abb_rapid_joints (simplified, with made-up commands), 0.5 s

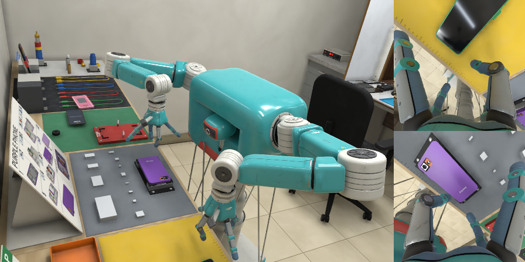R joints 91 48 -65 130 98 -93 -158, 321 -115 125, 2 0 -100, -18 -98 -1, 44, tips 0 -29 123, 96 0 108, 0 29 123, -96 0 109. L joints 90 89 -87 128 -82 76 48, 368 334 85, 0 0 -100, 99 -14 0, 57, tips 0 35 123, 96 0 108, 0 -35 123, -92 0 112. Torso joints 334. Base. Camera 850 826 740, -54 -71 -46, -82 56 11
T_ROB_R: MoveAbsJ [90.6,48.1,-65.0,129.8,98.1,-92.9,-158.5], v10, fine, tool0;
T_ROB_R: g_MoveTo 44.5;
T_ROB_R: Set_thumb [0.0,-28.8,123.0];
T_ROB_R: Set_index [96.0,0.0,108.3];
T_ROB_R: Set_middle [0.0,29.0,123.0];
T_ROB_R: Set_ring [-96.3,0.0,108.5];
T_ROB_L: MoveAbsJ [90.1,89.4,-86.6,128.2,-82.0,75.9,48.1], v10, fine, tool0;
T_ROB_L: g_MoveTo 57.3;
T_ROB_L: Set_thumb [0.0,35.5,123.1];
T_ROB_L: Set_index [96.4,0.0,108.4];
T_ROB_L: Set_middle [0.0,-35.2,123.1];
T_ROB_L: Set_ring [-92.1,0.0,112.1];
Set_torso [334.0];
Set_base [0.0,0.0,0.0];

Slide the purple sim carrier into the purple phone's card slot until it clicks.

T_ROB_R: MoveAbsJ [89.8,51.4,-63.8,130.1,99.2,-93.4,-161.5], v40, fine, tool0;
T_ROB_R: Set_thumb [0.0,-29.8,123.5];
T_ROB_R: Set_index [96.1,0.0,108.2];
T_ROB_R: Set_middle [0.0,29.2,122.9];
T_ROB_R: Set_ring [-97.0,0.0,108.3];
T_ROB_L: g_MoveTo 58.1;
T_ROB_L: Set_thumb [0.0,35.1,123.4];
T_ROB_L: Set_index [96.5,0.0,108.7];
T_ROB_L: Set_middle [0.0,-35.3,123.0];
T_ROB_L: Set_ring [-96.0,0.0,108.2];
Set_base [0.1,0.0,0.0];
